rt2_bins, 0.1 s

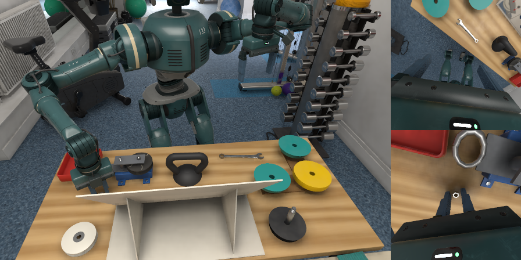R 383 -467 12, 1 0 -100, -4 100 0, 24. L 404 103 311, 0 0 -100, 0 -100 0, 110. Base. Camera 935 -423 655, -68 38 -63, 49 87 0

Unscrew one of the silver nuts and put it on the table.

0 128 128 131 128 128 128 199 128 128 128 128 128 128 0 128 128 128
